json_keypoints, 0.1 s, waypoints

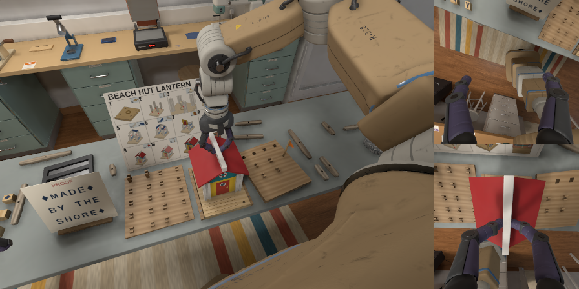R 390 -305 195, 0 -1 -100, -36 -93 1, 7, tips 0 -12 145, 0 12 146. L 342 222 345, 1 0 -100, 0 -100 0, 126, tips 0 75 146, 0 -74 147. Base. Head -38 48. Camera 61 -49 676, 53 -41 -74, -62 -79 -1
{"right": {"points": [390.5, -303.1, 314.9, 395.2, -291.8, 194.7, 385.3, -317.3, 195.1], "thumb": [0.0, -11.9, 144.9], "index": [0.0, 12.0, 145.6]}, "left": {"points": [341.2, 222.0, 464.8, 341.9, 149.2, 344.7, 341.9, 295.3, 345.0], "thumb": [0.0, 74.5, 146.0], "index": [0.0, -74.0, 146.6]}, "base": [0.0, 0.0, 0.000], "head": [-0.665, 0.840]}

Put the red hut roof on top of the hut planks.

{"right": {"points": [391.0, -303.3, 310.3, 394.4, -295.5, 190.2, 387.2, -314.1, 190.4], "thumb": [0.0, 11.9, 131.8], "index": [0.0, -22.7, 124.5]}, "left": {"points": [341.1, 222.1, 464.9, 341.6, 149.2, 344.8, 341.6, 295.3, 345.1]}, "base": [-0.5, -0.2, -0.001], "head": [-0.652, 0.841]}
